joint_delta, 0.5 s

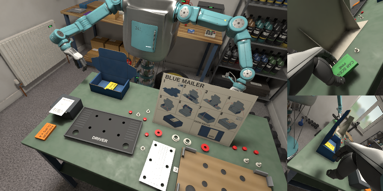R joints 48 46 -35 77 97 -83 -72, 495 -277 936, 1 11 -99, 8 99 11, 41, tips 15 19 124, 22 75 125, 4 75 125. L joints 31 92 -69 69 164 -35 -81, 352 629 886, 1 -7 -100, -98 21 -3, 47, tips 15 -10 124, 21 -72 125, 4 -71 125. Torso joints 350. Base. Camera 1097 426 1540, -66 -26 -70, -43 90 6

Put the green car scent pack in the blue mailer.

R500501500502500500501501t500500500i500500500m500500500 L579575442778366599578485t501488499i500507499m500504499 B500500500
